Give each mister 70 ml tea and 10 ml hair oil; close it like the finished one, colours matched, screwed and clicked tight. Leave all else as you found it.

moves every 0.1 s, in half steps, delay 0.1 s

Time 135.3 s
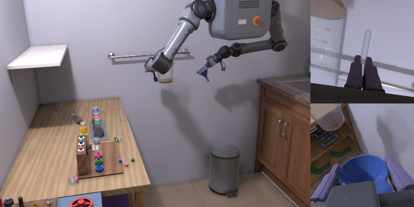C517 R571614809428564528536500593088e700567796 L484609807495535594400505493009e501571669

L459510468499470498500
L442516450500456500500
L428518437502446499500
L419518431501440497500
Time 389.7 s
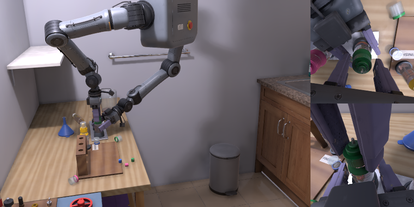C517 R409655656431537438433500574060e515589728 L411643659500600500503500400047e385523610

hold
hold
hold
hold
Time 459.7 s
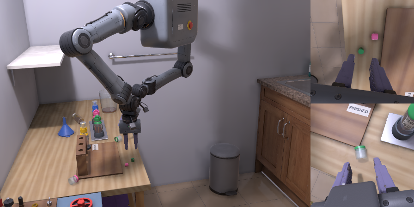C517 R446653649458583463434500575046e534592731 L462652586500600500400500497032e421526549

hold
hold
hold
L500518500
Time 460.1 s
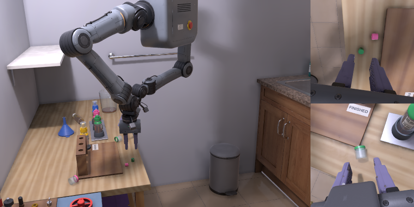C517 R446653649458583463434500575046e534592731 L462652586500600500400500497032e421526549

L503540501
L504554502
L503556501
L500550500
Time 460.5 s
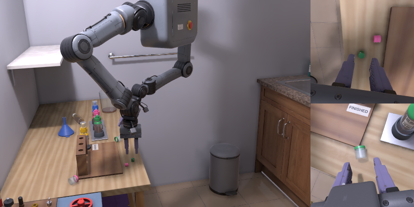C517 R446653649458583463434500575046e534592731 L463662586500600500400500497032e420535553

L501540502
L503522501
L502506499
L499500498
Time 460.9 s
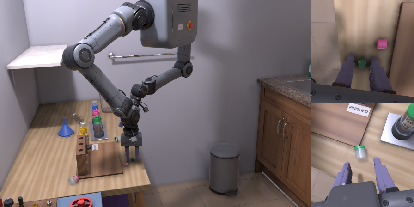C517 R446653649458583463434500575046e534592731 L463669586500600500400500497032e421540556

L497500499500500500468
hold
hold
hold
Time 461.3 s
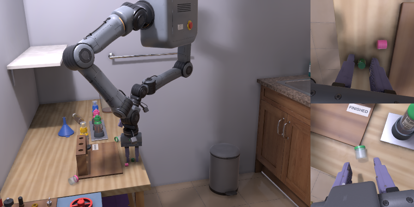C517 R446653649458583463434500575046e534592731 L463669586500600500400500497032e420540556

hold
hold
hold
hold
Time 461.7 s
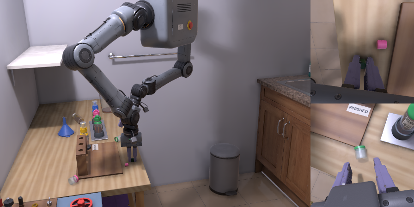C517 R446653649458583463434500575046e534592731 L463669586500600500400500497014e420540556

hold
hold
hold
hold
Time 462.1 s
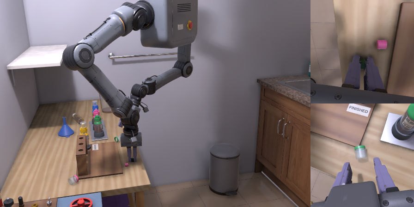C517 R446653649458583463434500575046e534592731 L463669586500600500400500497014e420540556

hold
hold
hold
hold
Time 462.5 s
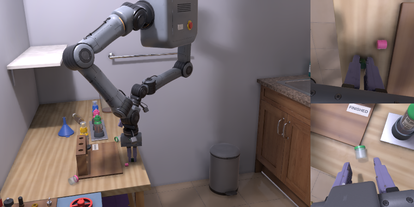C517 R446653649458583463434500575046e534592731 L463669586500600500400500497014e420540556

hold
hold
hold
hold
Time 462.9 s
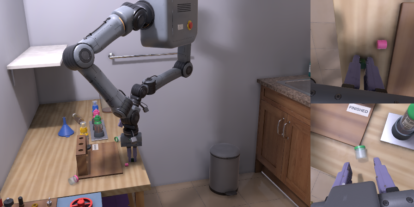C517 R446653649458583463434500575046e534592731 L463669586500600500400500497014e420540556

hold
hold
hold
hold
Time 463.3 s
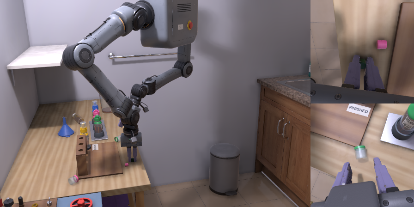C517 R446653649458583463434500575046e534592731 L463669586500600500400500497014e420540556

hold
hold
L500496500
L500476500
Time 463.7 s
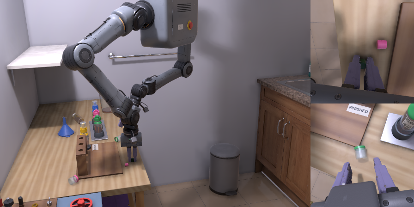C517 R446653649458583463434500575046e534592731 L463669586500600500400500497014e420540555

L498452504
L486440520500502500500
L471438542500506500500
L454448565500508500500
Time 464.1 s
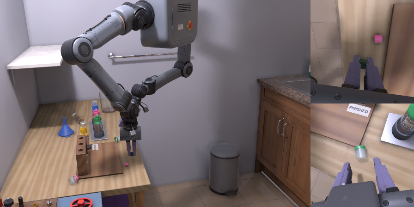C517 R446653649458583463434500575046e534592731 L462660587500600500400500497014e420533552

L443458578500510500500
L442464584500512500500
L442464584501512497500e469502527
L440464585501512497500
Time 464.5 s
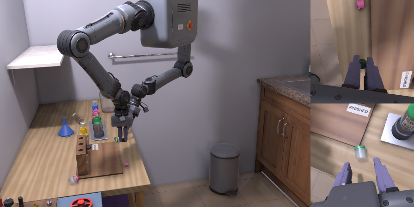C517 R446653649458583463434500575046e534592731 L450649604499600500400499505014e417527553

L439464583500512500500
L442464581498512501500
L441464582498512501500
L441464582497512499500
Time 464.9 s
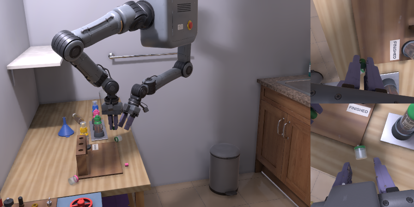C517 R446653649458583463434500575046e534592731 L435640625500600501401500515014e407532565

L441464582497512499500e448514575
L441464582498512501500
L441462582500512500500
L441464582500512500500
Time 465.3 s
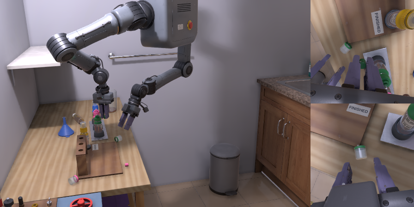C517 R446653649458583463434500575046e534592731 L422632643500600500403500524014e397534581

L443468578500510500500
L461490557500508500500
L478510531
L493512511
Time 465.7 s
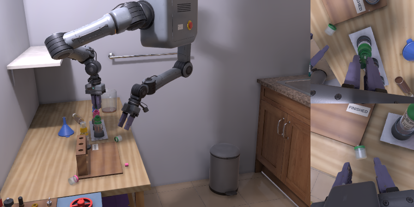C517 R446653649458583463434500575046e534592731 L412627657500600500405500530014e393534591

hold
L499502498
hold
hold
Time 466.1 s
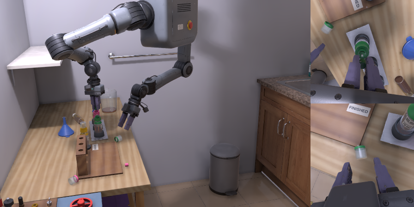C517 R446653649458583463434500575046e534592731 L411628658500600500405500531014e392535592

hold
hold
hold
hold
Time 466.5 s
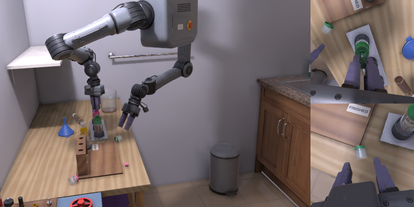C517 R446653649458583463434500575046e534592731 L411628658500600500405500531014e392535592

hold
hold
hold
hold
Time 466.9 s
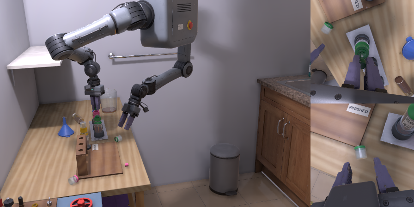C517 R446653649458583463434500575046e534592731 L411628658500600500405500531014e392535592

hold
hold
hold
hold
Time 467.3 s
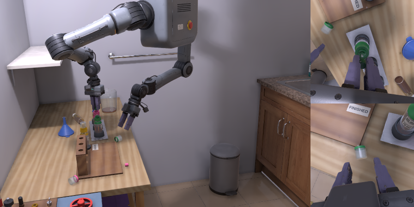C517 R446653649458583463434500575046e534592731 L411628658500600500405500531014e392535592

hold
hold
hold
hold
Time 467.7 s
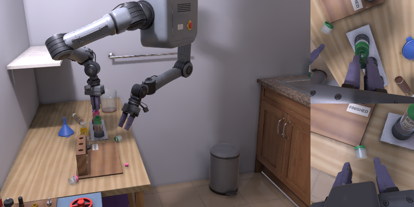C517 R446653649458583463434500575046e534592731 L411628658500600500405500531014e392535592

hold
hold
hold
hold
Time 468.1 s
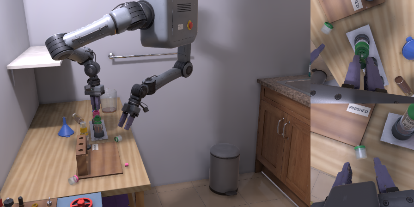C517 R446653649458583463434500575046e534592731 L411628658500600500405500531014e392535592

hold
hold
hold
hold
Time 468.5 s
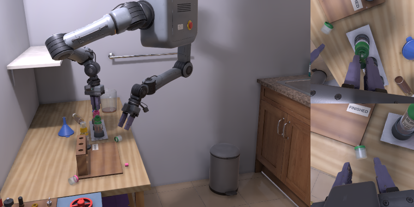C517 R446653649458583463434500575046e534592731 L411628658500600500405500531014e392535592

hold
hold
hold
hold
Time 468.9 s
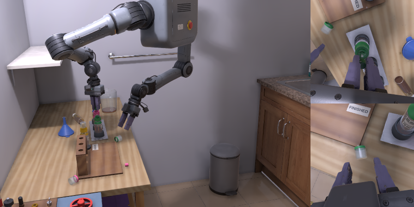C517 R446653649458583463434500575046e534592731 L411628658500600500405500531014e392535592

hold
hold
hold
hold
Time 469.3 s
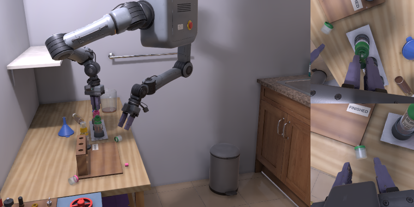C517 R446653649458583463434500575046e534592731 L411628658500600500405500531014e392535592

hold
hold
hold
hold
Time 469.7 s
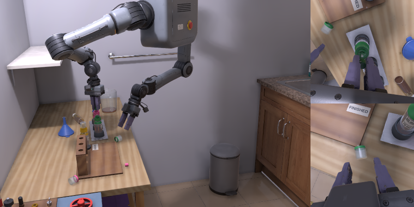C517 R446653649458583463434500575046e534592731 L411628658500600500405500531014e392535592

hold
hold
hold
hold
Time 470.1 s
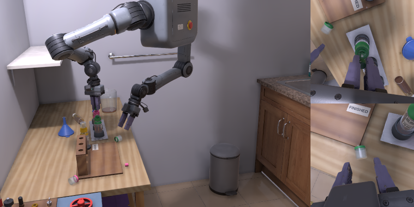C517 R446653649458583463434500575046e534592731 L411628658500600500405500531014e392535592

hold
hold
hold
hold
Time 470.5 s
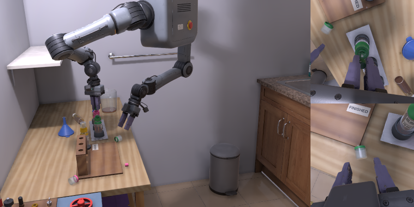C517 R446653649458583463434500575046e534592731 L411628658500600500405500531014e392535592

hold
hold
hold
hold
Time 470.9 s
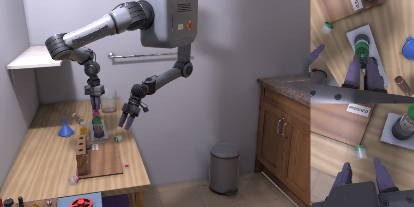C517 R446653649458583463434500575046e534592731 L411628658500600500405500531014e392535592

hold
hold
hold
L501518502
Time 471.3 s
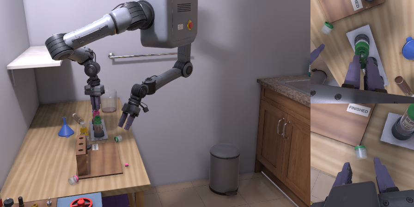C517 R446653649458583463434500575046e534592731 L411628658500600500405500531014e392535592

L502534503
L502534503
L501528502e501508506
L499524498e499504507
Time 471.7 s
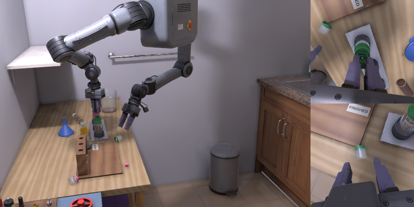C517 R446653649458583463434500575046e534592731 L411635659500600500405500531014e393538593

L500524500
L503524501
L502530499
L502532499
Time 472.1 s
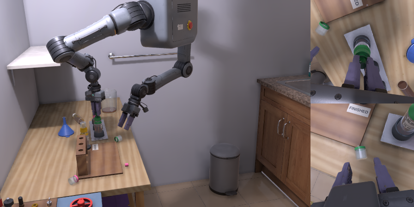C517 R446653649458583463434500575046e534592731 L411636659500600500405500531014e393538594

hold
hold
hold
hold
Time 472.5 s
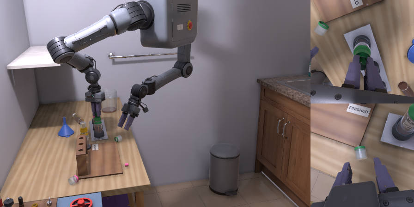C517 R446653649458583463434500575046e534592731 L411638659500600500405500531014e393539594

hold
hold
hold
hold
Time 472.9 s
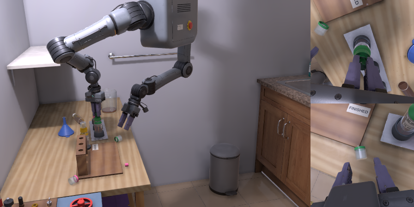C517 R446653649458583463434500575046e534592731 L411638659500600500405500531014e393539594

L502512499
L502502499
L502492499
L500484500
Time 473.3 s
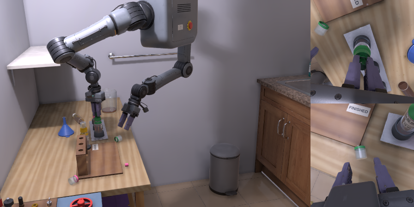C517 R446653649458583463434500575046e534592731 L411638659500600500405500531014e393539593

L497486499
L500494500
hold
hold
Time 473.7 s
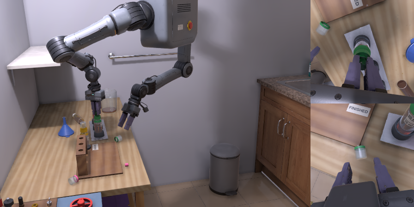C517 R446653649458583463434500575046e534592731 L411635659500600500405500531014e393538593

hold
hold
hold
hold
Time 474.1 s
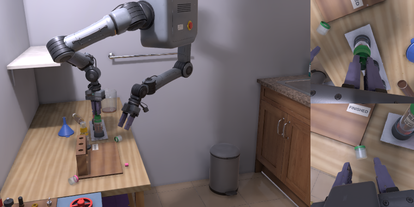C517 R446653649458583463434500575046e534592731 L411635659500600500405500531014e393538593

hold
hold
hold
hold
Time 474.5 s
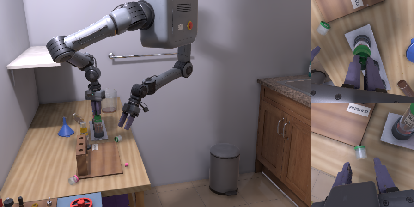C517 R446653649458583463434500575046e534592731 L411635659500600500405500531014e393538593

hold
hold
L500508500
L500514500500500500517
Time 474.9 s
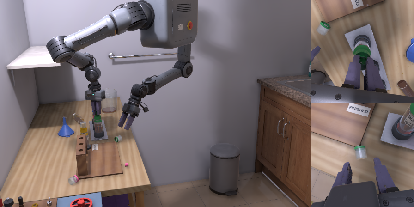C517 R446653649458583463434500575046e534592731 L411636659500600500405500531014e393538593

L500512500
hold
hold
hold
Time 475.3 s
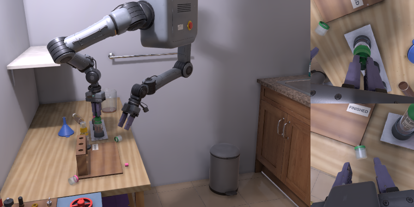C517 R446653649458583463434500575046e534592731 L411638659500600500405500531014e393539594

hold
hold
hold
hold
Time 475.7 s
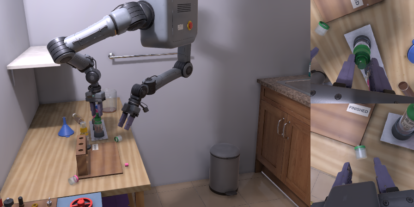C517 R446653649458583463434500575046e534592731 L411638659500600500405500531031e393539594

hold
hold
hold
hold
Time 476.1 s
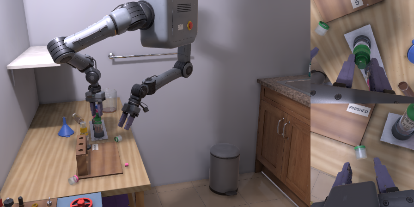C517 R446653649458583463434500575046e534592731 L411638659500600500405500531031e393539593

hold
hold
hold
hold
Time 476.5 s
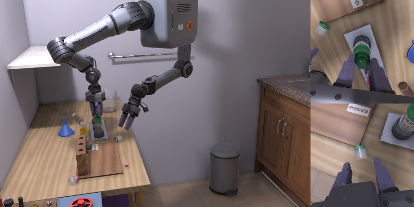C517 R446653649458583463434500575046e534592731 L411638659500600500405500531031e393539593

hold
hold
hold
hold
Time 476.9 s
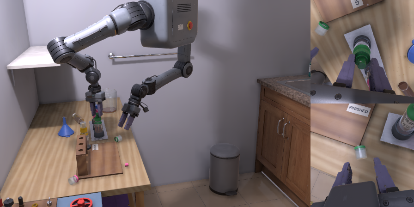C517 R446653649458583463434500575046e534592731 L411638659500600500405500531031e393539593

hold
hold
hold
hold
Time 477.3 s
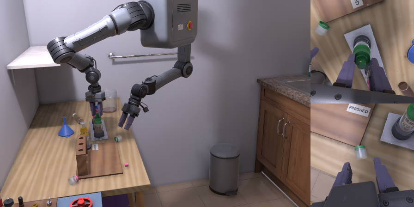C517 R446653649458583463434500575046e534592731 L411638659500600500405500531031e393539594

hold
hold
hold
hold
